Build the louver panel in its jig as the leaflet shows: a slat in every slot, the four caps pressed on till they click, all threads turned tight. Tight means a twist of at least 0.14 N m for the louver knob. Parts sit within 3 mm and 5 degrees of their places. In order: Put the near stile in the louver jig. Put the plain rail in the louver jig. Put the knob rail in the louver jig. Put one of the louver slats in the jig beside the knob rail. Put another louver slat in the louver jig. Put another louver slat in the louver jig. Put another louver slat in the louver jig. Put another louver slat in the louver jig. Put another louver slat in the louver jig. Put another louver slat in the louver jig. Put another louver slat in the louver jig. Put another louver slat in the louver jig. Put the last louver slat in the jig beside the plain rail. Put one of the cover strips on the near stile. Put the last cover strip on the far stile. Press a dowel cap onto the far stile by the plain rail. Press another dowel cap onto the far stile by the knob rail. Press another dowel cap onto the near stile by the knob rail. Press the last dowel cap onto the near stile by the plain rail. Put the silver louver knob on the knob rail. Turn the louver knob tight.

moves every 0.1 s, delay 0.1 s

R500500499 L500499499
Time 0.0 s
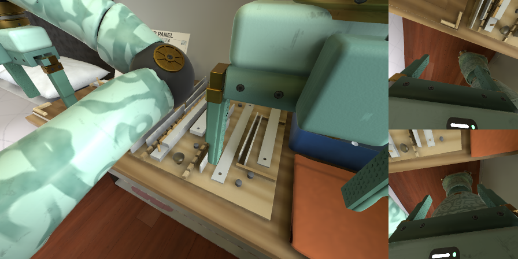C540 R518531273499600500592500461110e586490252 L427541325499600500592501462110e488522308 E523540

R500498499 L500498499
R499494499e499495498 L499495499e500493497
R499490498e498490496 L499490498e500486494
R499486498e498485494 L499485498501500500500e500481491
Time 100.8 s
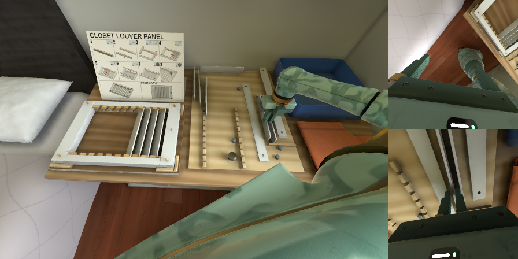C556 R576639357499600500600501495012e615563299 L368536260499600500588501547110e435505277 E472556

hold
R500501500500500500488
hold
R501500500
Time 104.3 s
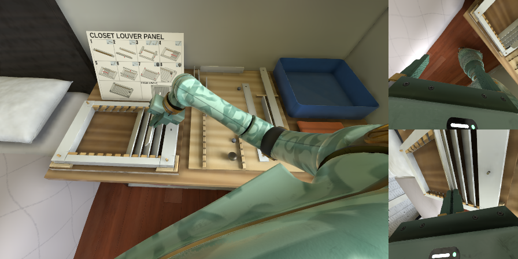C556 R457620339437578501578563496004e554598307 L368536260499600500588501547110e435505277 E472556

R455510492501501508500
R466519495501500506500
R482522497501500504500
R494521499
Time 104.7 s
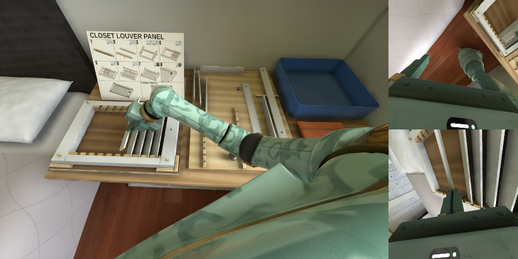C556 R437624336429570502570571497004e540600302 L368536260499600500588501547110e435505277 E472556

R500514500
hold
hold
hold
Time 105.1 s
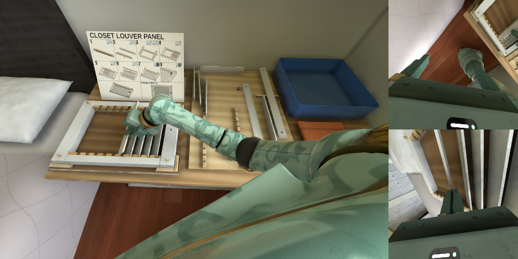C556 R435629335428569502569572497004e539601300 L368536260499600500588501547110e435505277 E472556

hold
R504503500500500501500
R506507499500500502500
R505509499500500503500
R503509499
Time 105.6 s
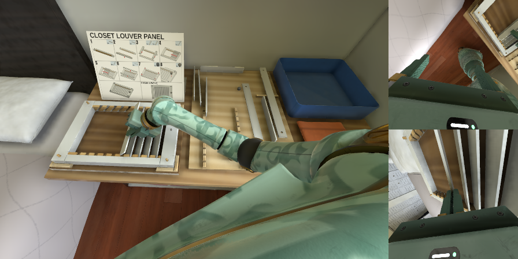C556 R436631335427568502568573497004e540601299 L368536260499600500588501547110e435505277 E472556

R499508499
R495506499
R492508500500500500500
R490509500
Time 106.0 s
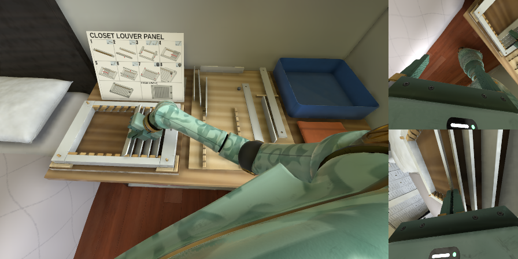C556 R436634335425566502566575496004e540602298 L368536260499600500588501547110e435505277 E472556

R490508500
R492507500500500499510
R496504500500500500508
hold
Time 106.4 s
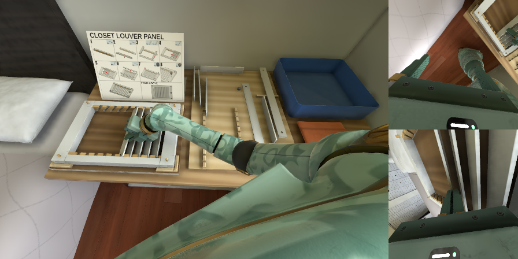C556 R431638335425566502566575496004e536601298 L368536260499600500588501547110e435505277 E472556

hold
hold
hold
R506493499
R512486499
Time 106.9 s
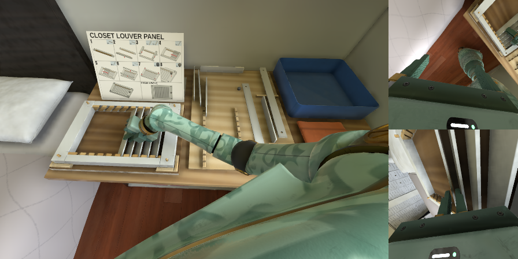C556 R431638335425566502566575496012e536601298 L368536260499600500588501547110e435505277 E472556

R517475499500500499500
R521468499500500498503
R534477499499500495500
R547491498499499492500
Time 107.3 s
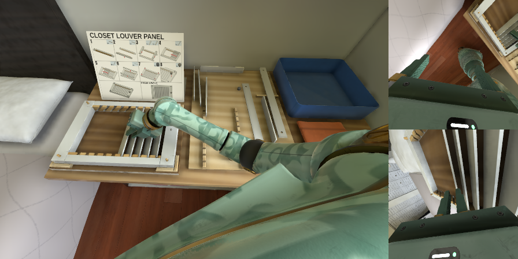C556 R438628335426567503567574496015e543602299 L368536260499600500588501547110e435505277 E472556

R554498499499499491500
R555501499499499491500
R555502499499499491500
R555503500499500491500
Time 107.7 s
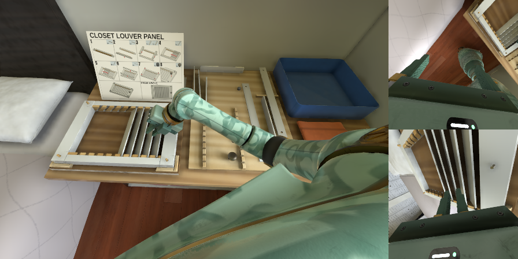C556 R460626335435576502576565496015e559601302 L368536260499600500588501547110e435505277 E472556

R556503501499500490500e541489501
R556502502499499490500e540486501
R556502503500499490500e540482501
R556502504500500490500e540479501
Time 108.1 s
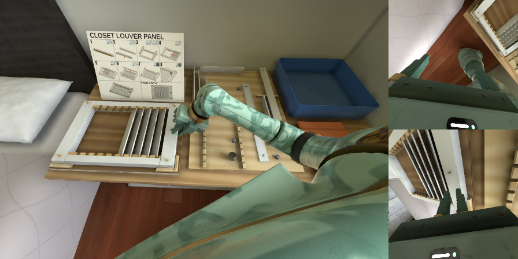C556 R484627335446584501584554496015e578596302 L368536260499600500588501547110e435505277 E472556

R556501505499500490500e538476501
R556501507499500490500e536474500
R556501508499500490500e535472498
R556502508499500490500e533471497
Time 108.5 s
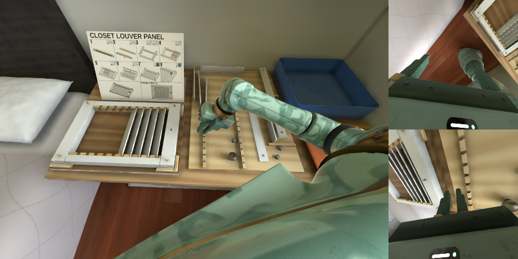C556 R508628338458591501591542496015e595586302 L368536260499600500588501547110e435505277 E472556

R555501509500500491500e531469497
R555501510500500491500e529468496
R556501510499499490500e525467497
R555501511499499490500e521468497
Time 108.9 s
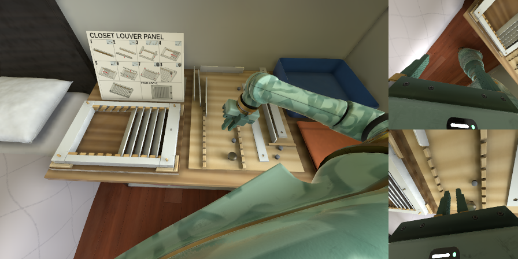C556 R532628342470596501595530495015e609573300 L368536260499600500588501547110e435505277 E472556

R555501513499500490500
R554500513499500491500
R554499514500500491500
R553500514500500490500e509472500
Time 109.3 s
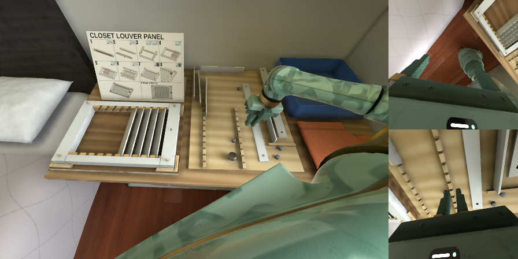C556 R556629347484599500599516496015e617558299 L368536260499600500588501547110e435505277 E472556

R550503514500500491500e505481500
R545506513500500492500e503489499
R531510509500500495500
R516513504500500497500
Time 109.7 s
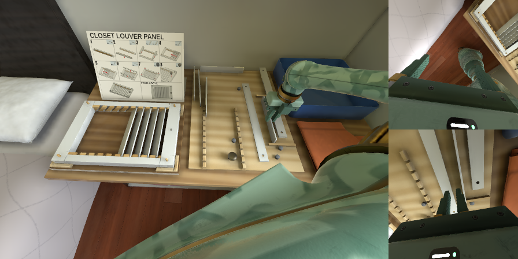C556 R577630353496600500600504496015e620549299 L368536260499600500588501547110e435505277 E472556

R506509501
R501503500500500499500
hold
hold
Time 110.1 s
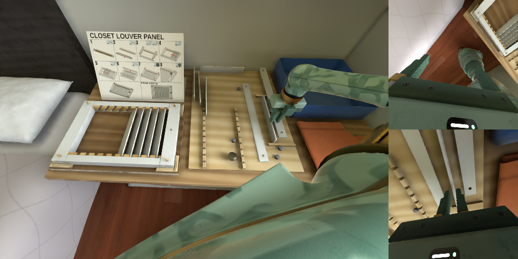C556 R581634354499600499600501496015e619552298 L368537260499600500588501547110e435505277 E472556

R500503499
R500507500
R500511500
R500513500
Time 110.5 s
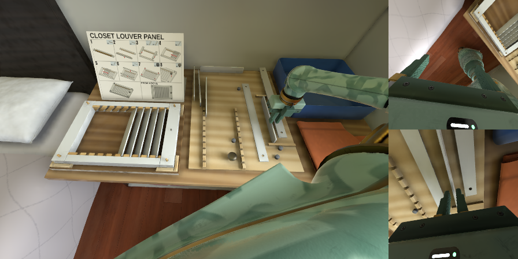C556 R581636354499600499600501496015e619554298 L368537260499600500588501547110e435505277 E472556

R500512499
R500508500
R499504499
hold
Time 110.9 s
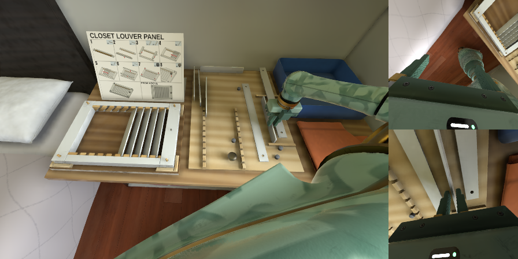C556 R581641354499600499600501496015e617559297 L368537260499600500588501547110e435505277 E472556

hold
hold
R501500500500501500485
hold
hold
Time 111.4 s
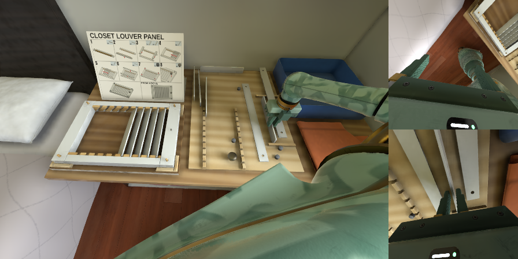C556 R581641354499600499600501495010e617559297 L368537260499600500588501547110e435505277 E472556

hold
hold
hold
R500491500
R500481500
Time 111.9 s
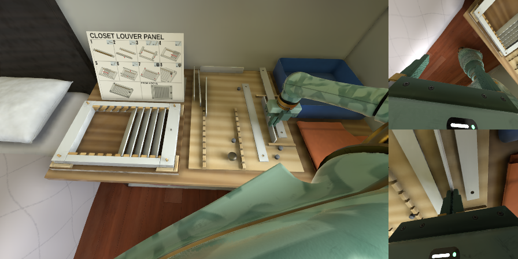C556 R581641354499600499600501495004e617559297 L368537260499600500588501547110e435505277 E472556

R500470500
R495463500500500501500e507470502
R479466501500501506500e503489500
R462475502500504512500
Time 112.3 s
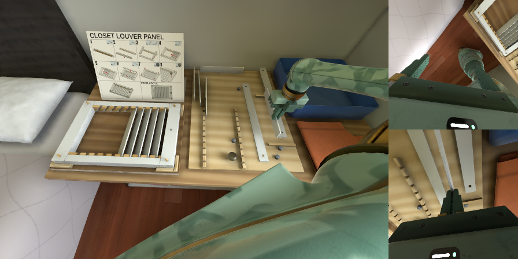C556 R579627355497600500600503495004e620548299 L368536260499600500588501547110e435505277 E472556

R450486502501505515500e496506505
R445494500502505516500e493521503
R441498496502504516500e491532500
R441499493502504514500e488535500
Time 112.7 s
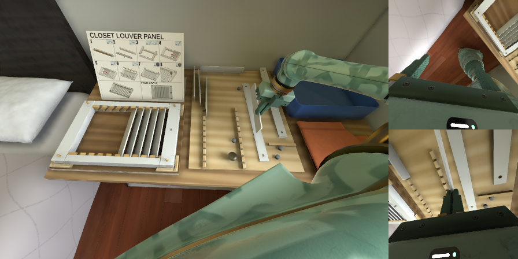C556 R558622355477597502596524488004e618551300 L368536260499600500588501547110e435505277 E472556

R442498491502504512500e486534501
R443498489502504512500e484534501
R443499487502504511500e482534500
R444499485502503511500e479534500
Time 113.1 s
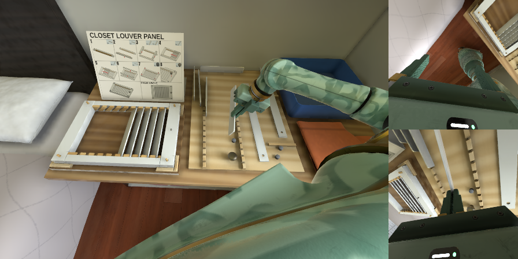C556 R533621351460592506590540484004e613565301 L368536260499600500588501547110e435505277 E472556

R445498484502503510500e476533499
R445498483502503510500e473533498
R445498483502503510500e471533498
R446499482502503509500e468533496
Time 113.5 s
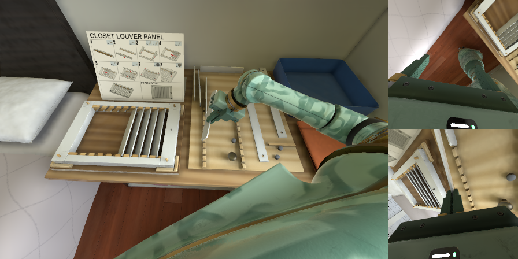C556 R510621344448585511583553481004e602580301 L368537260499600500588501547110e435505277 E472556

R447498481502503508500e465532495
R447497481502503508500e463530493
R447497481502502508500e461528491
R448497480502502508500
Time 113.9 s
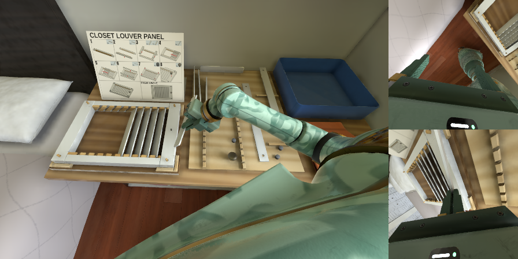C556 R487620336439578515575563479004e587593299 L368536260499600500588501547110e435505277 E472556

R451498481502502507500
R455498482502502507500
R465498486502502505500
R476499490501501503500
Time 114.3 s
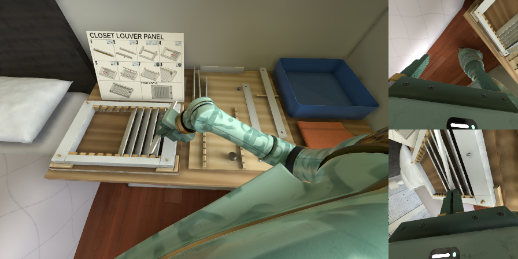C556 R466620328432571519568570479004e570603295 L368536260499600500588501547110e435505277 E472556

R488500495501501502500
hold
hold
hold
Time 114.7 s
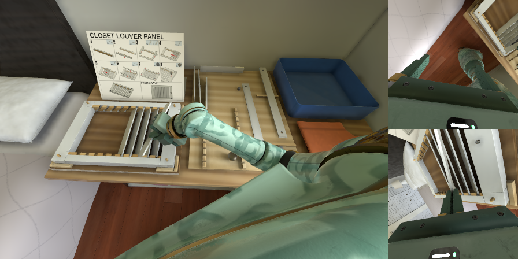C556 R462620327431569521566572479004e565605292 L368536260499600500588501547110e435505277 E472556

hold
B502499504
B507498512
B513497520
B518497527
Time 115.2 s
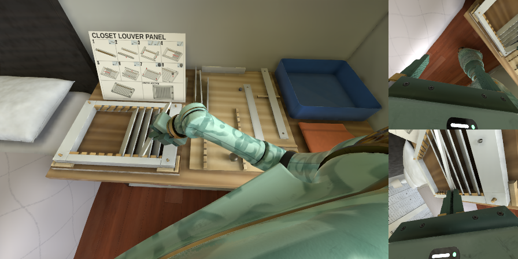C556 R462620327431569521566572479004e564605292 L368536260499600500588501547110e434505278 E472556

B522496533
B524495537
B525495539
B526495539
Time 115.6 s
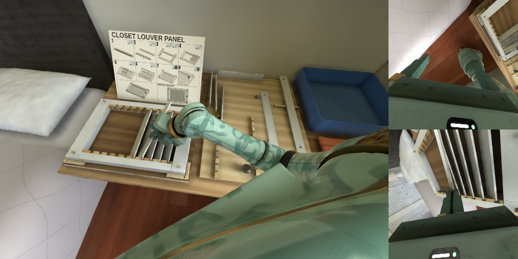C556 R462620327431569521566572479004e565605292 L368536260499600500588501547110e435505277 E472556

B525495538
B522496534
B518497528
B514497521
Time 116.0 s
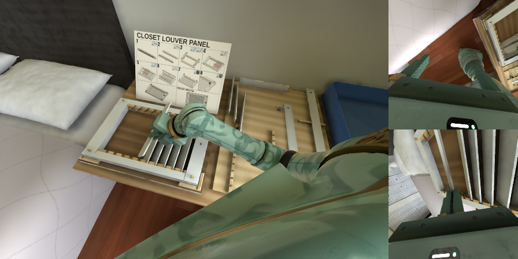C556 R462620327431570520566572479004e565605292 L368536260499600500588501547110e435505277 E472556

B509498514
hold
hold
hold
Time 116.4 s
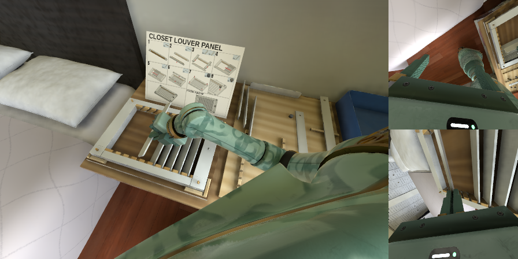C556 R462620326431570520566572479004e565605292 L368536260499600499588501547110e435505277 E472556

hold
hold
hold
hold
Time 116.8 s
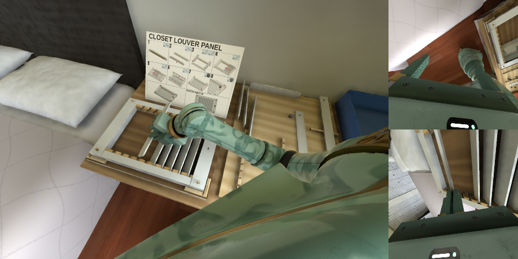C556 R462620327431569521566572479004e565605292 L368536260499600500588501547110e435505277 E472556

R501504500
R502510500
R503516500
R503519500
